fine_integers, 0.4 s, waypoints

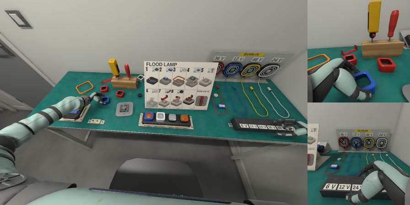R 359 -588 111, 22 66 -72, 95 -31 0, 34, tips 13 7 104, 12 70 105, 5 37 62. L 539 389 26, 22 -62 -76, -94 -34 0, 32, tips 13 -8 105, 13 -68 105, 5 -37 62. Base. Camera 115 5 597, 59 5 -80, 7 -100 -1
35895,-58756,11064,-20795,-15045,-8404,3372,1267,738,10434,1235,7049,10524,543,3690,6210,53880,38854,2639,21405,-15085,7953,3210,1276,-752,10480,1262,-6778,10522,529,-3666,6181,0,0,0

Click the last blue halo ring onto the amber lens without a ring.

35911,-58747,11068,-20790,-15042,-8410,3370,1285,746,10437,1238,7070,10525,545,3673,6148,53885,38742,6122,21402,-15080,7958,1542,1482,-3946,9763,1606,-3595,9612,530,-3670,5758,-6,-11,0
